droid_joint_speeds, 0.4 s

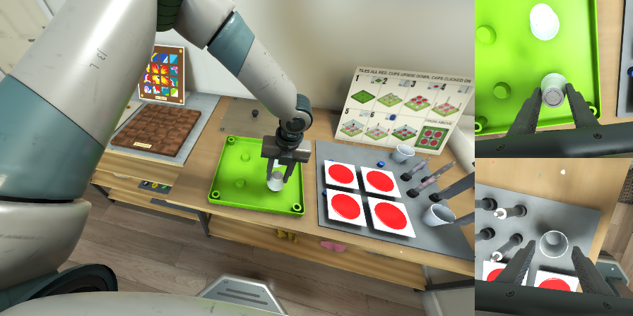R joints 82 86 -85 111 -92 88 -65, 456 -554 99, 0 0 -100, -100 1 0, 68. L joints 117 -3 -130 106 112 -46 90, 496 -62 73, 0 0 -100, -1 -100 0, 45. Torso joints 666. Base. Camera 131 10 587, 64 11 -76, 17 -99 0

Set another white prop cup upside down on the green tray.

[-0.10, -0.01, -0.07, -0.01, -0.07, -0.16, 0.01, 0.47, -0.14, 0.01, -0.01, -0.05, -0.11, -0.01, 0.05, 0.66, 0.001, 0.000, 0.000, 0.000]
